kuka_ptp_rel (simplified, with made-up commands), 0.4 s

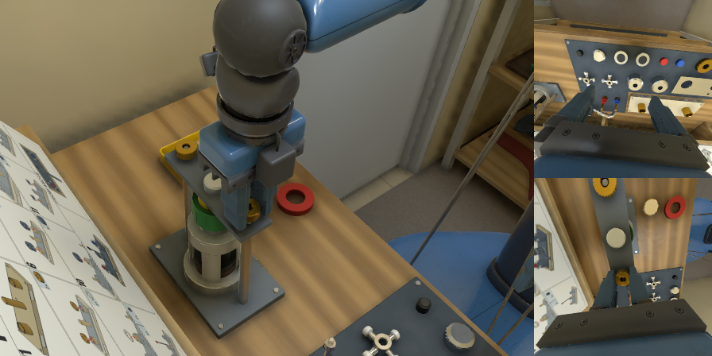R joints -16 51 48 0 -98 -81, 680 -47 204, 0 0 -100, -99 -11 0, 24. L joints 1 0 123 0 -107 -1, 467 221 184, 28 0 -96, 0 100 0, 94. Torso joints 757. Base. Camera 916 297 703, -41 -54 -73, -84 54 6

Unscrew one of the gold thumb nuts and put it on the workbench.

R: PTP_REL {A1 -0.01, A2 -0.30, A3 2.76, A4 0.00, A5 -2.45, A6 0.23}
R: GRIP(13.5)
